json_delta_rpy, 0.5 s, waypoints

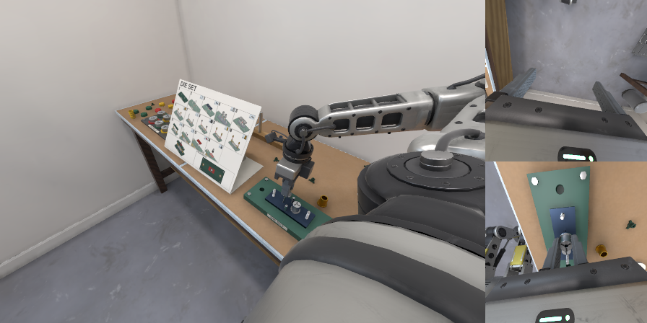R 248 -399 874, 0 0 -100, 13 -99 0, 21. L 449 187 1144, 0 0 -100, 0 100 0, 110. Base. Head -46 40. Camera 99 -61 1268, 53 -55 -64, -72 -70 0

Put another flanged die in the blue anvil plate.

{"right": {"position": {"x": 0.7, "y": 3.6, "z": -4.2}, "rotation": {"roll": 0.2, "pitch": 0.0, "yaw": 0.2}, "grip": 0.00}, "left": {"position": {"x": -0.8, "y": 0.5, "z": -0.2}}, "base": {"forward": 0.1, "left": 0.0, "turn_left": 0.0}, "head": {"pan": 0.1, "tilt": 0.0}}
